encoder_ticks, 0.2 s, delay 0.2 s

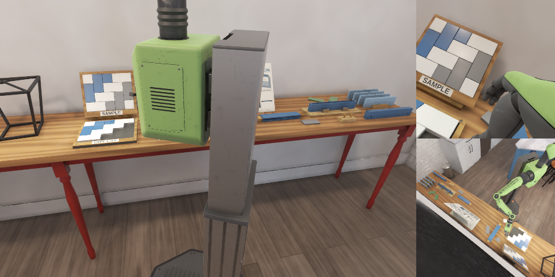R joints -14 60 106 -64 95, 465 -535 109, 37 -18 -91, 44 -83 34, 64, tips 15 7 124, 24 86 125, 7 86 125, -10 40 66. Torso joints 723. Base. Camera -165 546 628, 20 -84 -51, -97 -24 2
1889,2728,3250,1324,3132,64,15,7,124,24,86,125,7,86,125,-10,40,66,723,0,0,2048

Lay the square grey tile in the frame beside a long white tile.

1903,2714,3246,1319,3112,64,15,7,124,24,86,125,7,86,125,-10,41,66,723,10,0,2011
